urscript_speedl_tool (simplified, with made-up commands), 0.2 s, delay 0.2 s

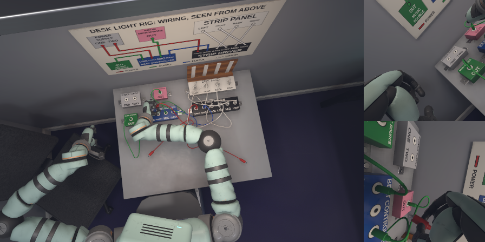R -128 1046 253, 65 68 35, -47 0 88, 1, tips 15 28 90, 15 47 91, 6 38 53. L -390 975 98, 0 100 0, 14 0 -99, 11, tips 14 -23 90, 14 -57 91, 5 -36 62. Base. Camera 1150, -2 99 17, 100 2 0

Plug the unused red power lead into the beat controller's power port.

right: speedl(in_tool([0.066, -0.037, 0.022, 0.08, -0.29, 0.05]), a=5)
right: rq_move(255)
right: set_thumb([0.000, 0.000, 0.000])
right: set_index([0.000, 0.000, 0.000])
right: set_middle([0.000, 0.000, 0.000])
left: speedl(in_tool([-0.002, 0.000, 0.000, 0.00, 0.00, 0.00]), a=5)
left: rq_move(218)
left: set_thumb([0.000, 0.000, 0.000])
left: set_index([0.000, 0.000, 0.000])
left: set_middle([0.000, 0.000, 0.000])
set_base([0.000, 0.000, 0.00])
